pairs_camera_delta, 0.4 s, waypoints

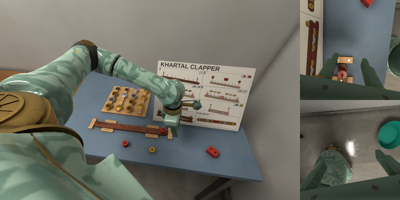R 354 749 160, -1 70 71, 1 71 -70, 110. L 112 122 578, 22 72 66, -31 69 -65, 51. Base. Head 43 46. Camera 1402, 0 -70 -72

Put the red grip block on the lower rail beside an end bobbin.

R: position x=-1 y=+0 z=+0 | L: position x=+132 y=+62 z=-26 rotation rx=+5.3 ry=+10.0 rz=+24.3 | base forward=+0 left=+0 turn_left=+0.0 | head pan=-0.1 tilt=+0.0
